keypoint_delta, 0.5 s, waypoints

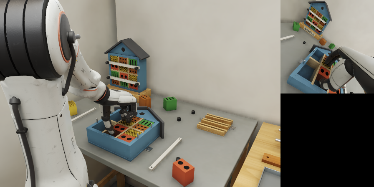R -90 477 821, 8 99 13, 57 -15 81, 64, tips 21 24 177, 33 109 178, 9 109 178, -14 57 93, -30 55 83. Base. Camera 1384, -1 39 92, 100 2 0

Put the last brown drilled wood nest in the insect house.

R525472571490496495497506480t500500500i500499500m500500500r500500500l501501502 B500500500
